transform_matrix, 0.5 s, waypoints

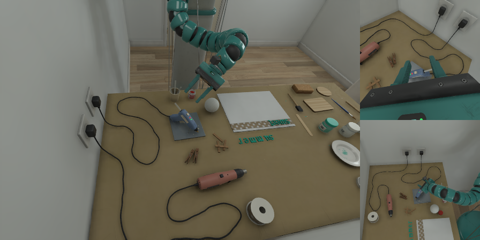R 711 -208 214, 38 -70 -60, -66 -66 35, 48. Camera 1183 -383 658, -61 18 -77, 17 98 9
matrix: 0.645 -0.663 0.380 0.711 -0.265 -0.661 -0.702 -0.208 0.716 0.352 -0.602 0.214; gripper: 0.048

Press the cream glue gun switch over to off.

matrix: 0.645 -0.663 0.380 0.711 -0.266 -0.661 -0.702 -0.208 0.716 0.352 -0.602 0.167
